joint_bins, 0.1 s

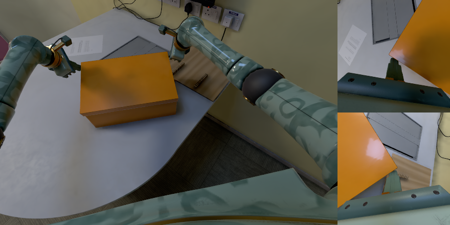R joints 65 14 -48 54 62 -70 -28, 717 -142 181, 55 21 -81, 82 -34 47, 0. L joints 64 24 -39 49 74 -70 -48, 717 269 176, 53 -25 -81, -83 -33 -45, 0. Torso joints 354. Base. Head -11 57. Camera 129 -14 627, 53 -11 -84, -20 -98 0

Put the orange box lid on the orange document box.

127 127 127 124 125 135 124 0 127 127 128 125 125 135 124 0 128 128 128 128 128 128
